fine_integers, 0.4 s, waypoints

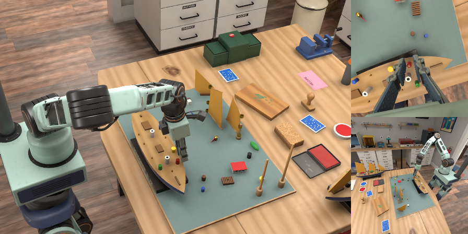R 413 -136 143, 16 -3 -99, -16 -99 1, 21. Base. Camera -90 -999 1254, 35 64 -69, 89 -46 3
41327,-13561,14317,31007,-2562,2554,2116,0,0,0

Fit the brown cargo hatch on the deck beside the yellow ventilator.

48769,-18018,11050,31000,-3799,1151,3986,6,-1,0
